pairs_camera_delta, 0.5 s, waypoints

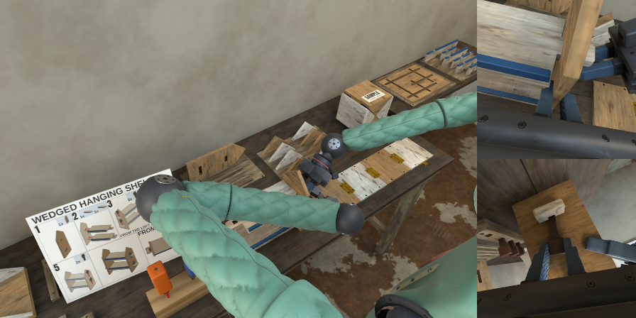R 203 123 1170, -60 80 4, 54 43 -73, 24. L 212 156 1118, -41 -4 91, 84 -40 37, 12. Base. Camera 1045, -3 -69 -72

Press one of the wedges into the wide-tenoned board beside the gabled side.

R: position x=+2 y=+6 z=+2 rotation rx=+4.4 ry=-1.8 rz=+1.3 grip=-23 | L: position x=+0 y=+0 z=-1 rotation rx=-0.3 ry=-0.4 rz=+0.5 grip=-12 | base forward=+0 left=-1 turn_left=+0.0
